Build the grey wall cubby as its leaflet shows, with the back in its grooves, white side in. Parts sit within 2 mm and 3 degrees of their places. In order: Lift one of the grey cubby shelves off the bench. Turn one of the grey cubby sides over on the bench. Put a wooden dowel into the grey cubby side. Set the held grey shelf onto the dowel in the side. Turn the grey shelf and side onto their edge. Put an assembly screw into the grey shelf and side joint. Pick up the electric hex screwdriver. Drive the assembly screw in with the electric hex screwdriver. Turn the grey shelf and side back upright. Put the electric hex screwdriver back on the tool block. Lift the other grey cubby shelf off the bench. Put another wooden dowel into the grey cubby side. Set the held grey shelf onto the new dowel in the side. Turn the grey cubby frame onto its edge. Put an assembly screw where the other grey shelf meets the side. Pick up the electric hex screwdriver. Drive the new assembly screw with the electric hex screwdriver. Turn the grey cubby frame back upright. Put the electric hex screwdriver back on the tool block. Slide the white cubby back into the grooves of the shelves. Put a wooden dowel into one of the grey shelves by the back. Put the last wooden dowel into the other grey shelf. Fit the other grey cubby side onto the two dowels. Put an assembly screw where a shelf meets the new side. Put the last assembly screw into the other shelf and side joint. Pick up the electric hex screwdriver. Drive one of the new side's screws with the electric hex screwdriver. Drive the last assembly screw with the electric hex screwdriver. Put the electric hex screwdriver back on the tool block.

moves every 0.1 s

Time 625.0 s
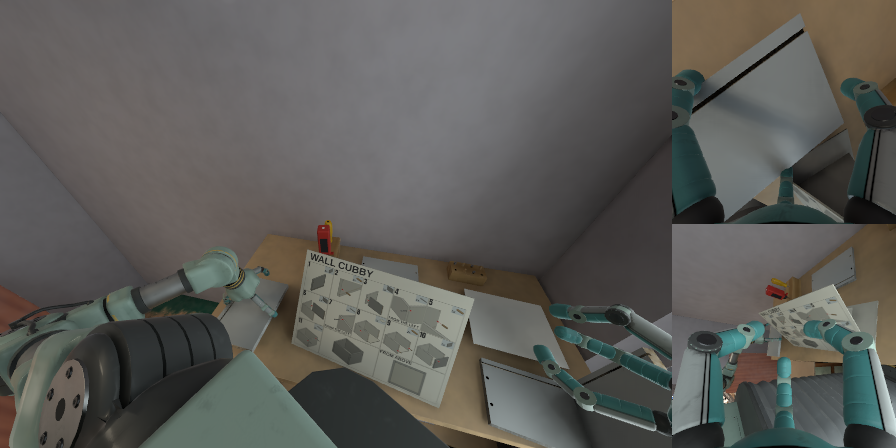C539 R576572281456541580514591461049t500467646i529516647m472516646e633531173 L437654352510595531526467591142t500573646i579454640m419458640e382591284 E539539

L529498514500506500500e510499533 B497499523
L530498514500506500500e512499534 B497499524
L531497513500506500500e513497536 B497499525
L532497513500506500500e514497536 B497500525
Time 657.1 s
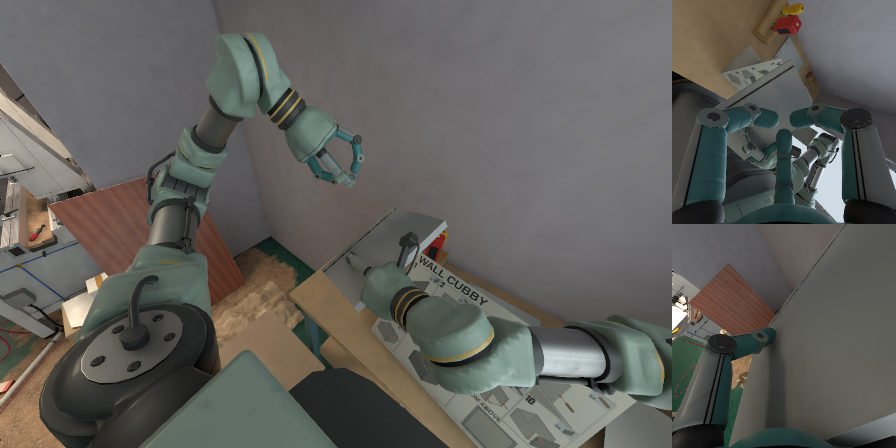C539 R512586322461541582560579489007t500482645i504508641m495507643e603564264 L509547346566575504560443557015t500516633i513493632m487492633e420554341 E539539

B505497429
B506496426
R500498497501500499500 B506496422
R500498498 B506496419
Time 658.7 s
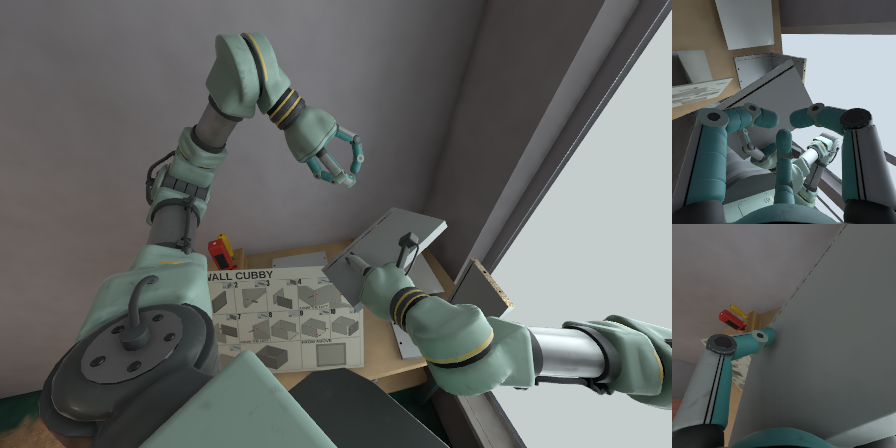C539 R512586322461541582561579489007t500482646i504508641m495507643e602564265 L509547346566575504560444557015t500516633i513493632m487492633e418554341 E539539

B507496408
Rt499538474 B507495410
Rt499538474 B507496412
Rt499538474 B507496414
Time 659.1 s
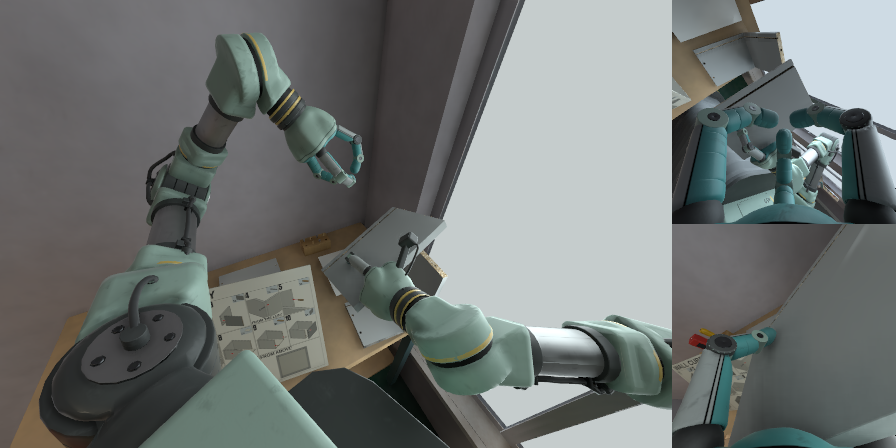C539 R512586322461541582561579489007t500482646i504508641m495507643e602564265 L509547346566575504560444557015t500516633i513493632m487492633e418554341 E539539

Rt499538474 B507496417
Rt499538474 B506496420
Rt499538474 B506497424
Rt499538474 B505497427
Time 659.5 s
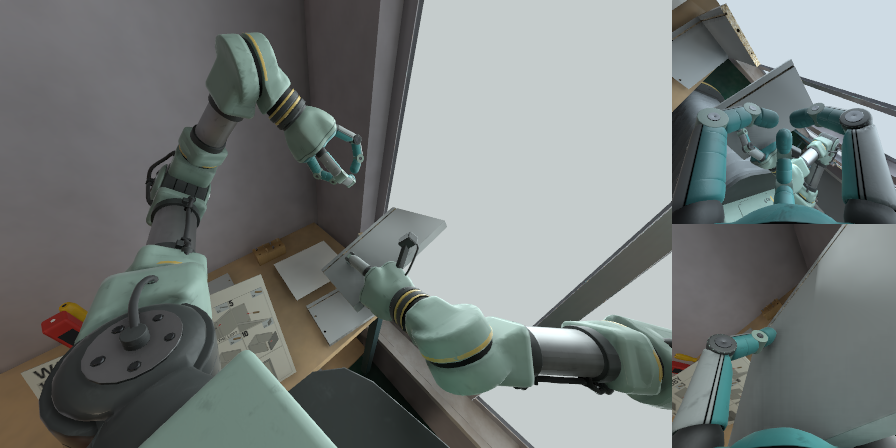C539 R512586322461541582561579489007t500482646i504508641m495507643e603564262 L509547346566575504560444557015t500516633i513493632m487492633e422554343 E539539

Rt499538474 B506497432
Rt499538474i467472443 B505497436
Rt499538474 B505497440
Rt499538474 B504497444
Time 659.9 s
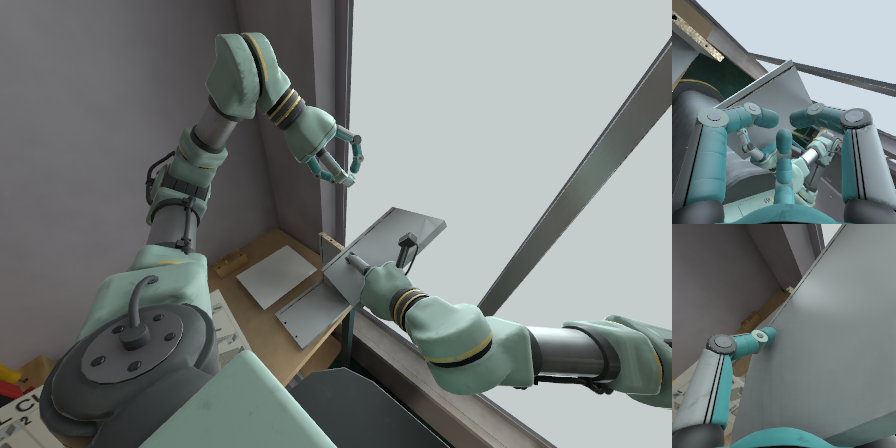C539 R512586322461541582561579489007t500482646i504507641m495506643e602564264 L509547346566575504560444557015t500516633i513493632m487492633e420554342 E539539

Rt499538474 B504498450
Rt499538474 B504498455
Rt499538474 B503498460
Rt499538474 B503498466
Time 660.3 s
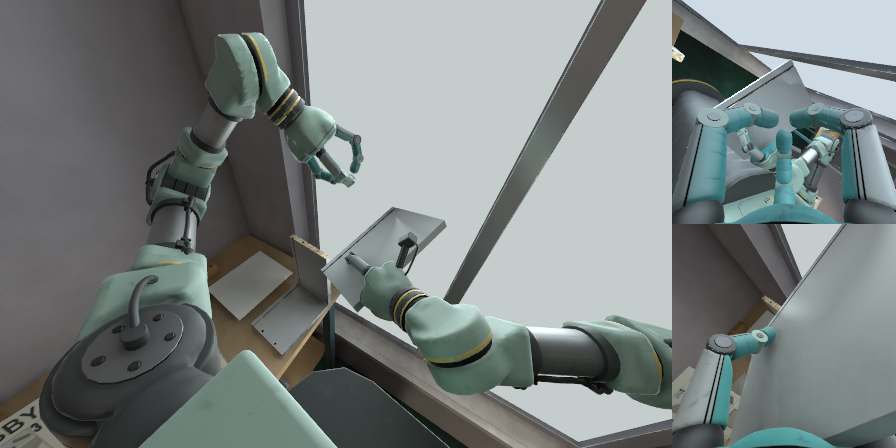C539 R512586322461541582561579489007t500482646i504507641m495506643e603564263 L509547346566575504560443557015t500516633i513493632m487492633e420554342 E539539

Rt499538474 B502499472
Rt499538474 B502499477
Rt499538474 B501500482
Rt499538474 B501500488
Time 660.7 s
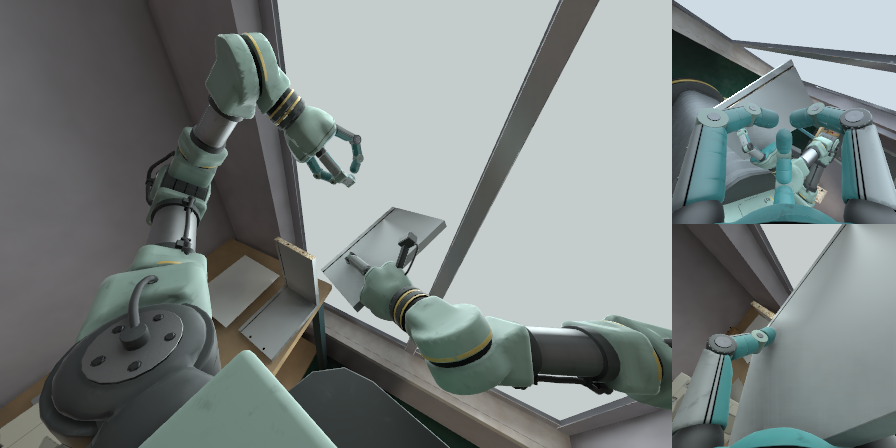C539 R512586322461541582561579489007t500482646i504507641m495506643e603565263 L509547346566575504560443557015t500516633i513493632m487492633e421554343 E539539

Rt499538474
Rt499538474
Rt499538474
Rt499538474
Rt499538474
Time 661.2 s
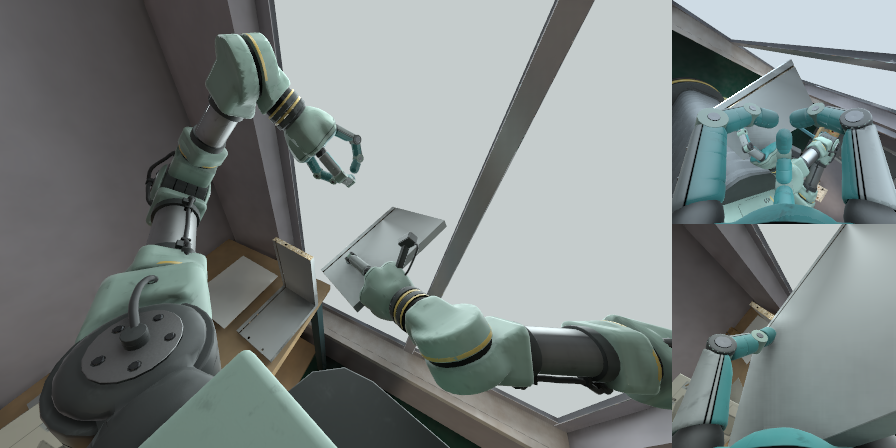C539 R512586322461541582561579489007t500482646i504507641m495506643e604565262 L509547346566575504560443557015t500516633i513493632m487492633e422554343 E539539

Rt499538474
Rt499538474
Rt499538474
Rt499538474i467472442
Rt499538474
Rt499538474
Rt499538474
Rt499538474
Rt499538474
Rt499538474 L500498498
Rt499538474 L499494500498498500500
Rt499538474 L498488503496495501500
Rt499538474 L495476508491490501500
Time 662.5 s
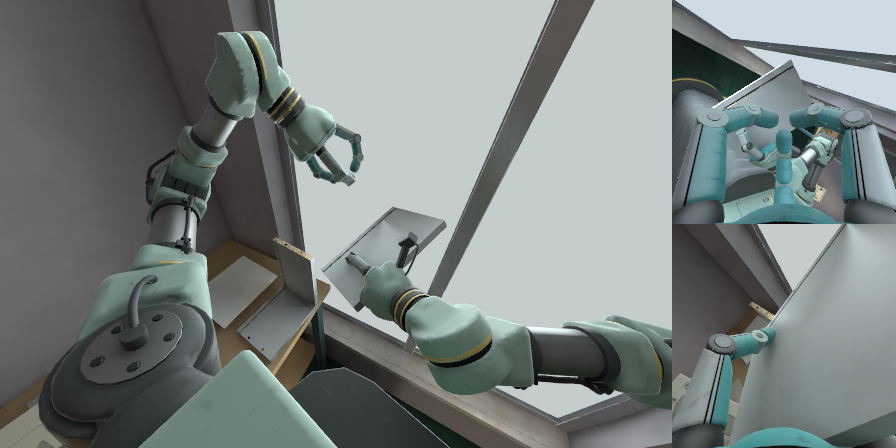C539 R512586322461541582561579489007t500482646i504507641m495506643e604565262 L509547346566575504559444558015t500515633i513493632m487492633e422553343 E539539

Rt499538474 L493465513487485502500
Rt499538474 L490457519483480502500
Rt499538475 L489454523481476502500
Rt499538475 L486455526480473501500
